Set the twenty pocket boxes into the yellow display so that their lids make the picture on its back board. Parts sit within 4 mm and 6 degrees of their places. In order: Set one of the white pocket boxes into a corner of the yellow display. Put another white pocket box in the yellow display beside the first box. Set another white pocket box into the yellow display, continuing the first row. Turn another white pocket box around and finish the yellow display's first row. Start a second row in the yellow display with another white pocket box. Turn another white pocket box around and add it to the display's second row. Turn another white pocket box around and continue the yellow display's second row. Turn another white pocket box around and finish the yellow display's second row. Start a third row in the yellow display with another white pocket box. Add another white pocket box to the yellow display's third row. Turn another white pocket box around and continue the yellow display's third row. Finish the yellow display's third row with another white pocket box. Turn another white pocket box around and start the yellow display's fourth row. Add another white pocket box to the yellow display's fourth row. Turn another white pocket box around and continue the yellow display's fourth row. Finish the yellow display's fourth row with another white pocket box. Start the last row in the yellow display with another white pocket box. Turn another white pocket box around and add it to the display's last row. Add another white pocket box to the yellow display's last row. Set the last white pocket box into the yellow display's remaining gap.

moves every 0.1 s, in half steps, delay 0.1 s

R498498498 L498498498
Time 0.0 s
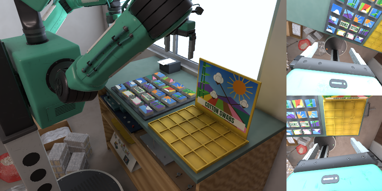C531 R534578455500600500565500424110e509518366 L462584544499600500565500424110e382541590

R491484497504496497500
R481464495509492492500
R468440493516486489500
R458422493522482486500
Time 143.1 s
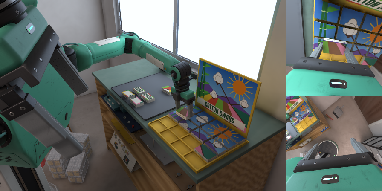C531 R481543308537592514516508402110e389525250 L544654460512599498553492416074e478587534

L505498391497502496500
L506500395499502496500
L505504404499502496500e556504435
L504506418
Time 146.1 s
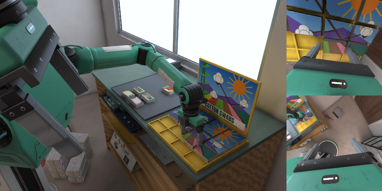C531 R481543308537592514516509402110e389525250 L545664427504599491551490415090e498594512

L498468511500494500500
L495464529500478500500
L491470554502458500500
L488480581502436502500
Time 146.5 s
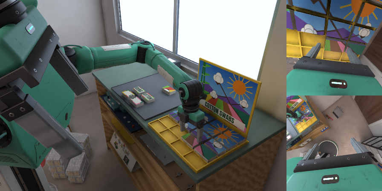C531 R481543308537592514516509402110e389525250 L545659429505600491557490419090e496592514

L485490598500420502500
L481496611500412502500e441490565
L479498613500410502500e438488562
L479498613500408502500e439490556
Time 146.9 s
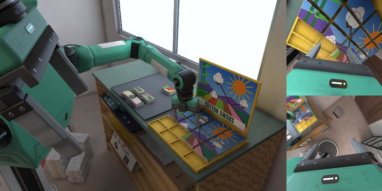C531 R481543308537592514516509402110e389525250 L542656449507600496591492460090e486590527

L479500611501408504500e438492552
L479498611501408504500
L479498611500408502500
L475500612498408502500
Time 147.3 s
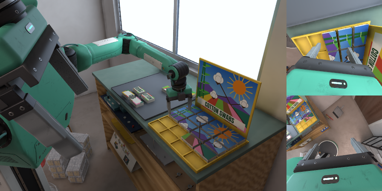C531 R481543308537592514516509402110e389525250 L538656472506600501597494526090e472588539

L477498612498408502500
L479498611498408502500
L479498609498410502500
L481498609498410500500
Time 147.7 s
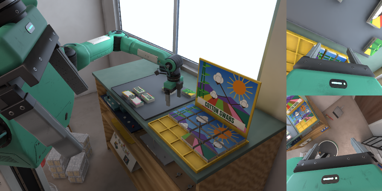C531 R481543308537592514516509402110e389525250 L534656496502600503559497581090e457587547

L481498609498408500500
L483498611498408500500
L489500608498410500500
L495502598498418498500
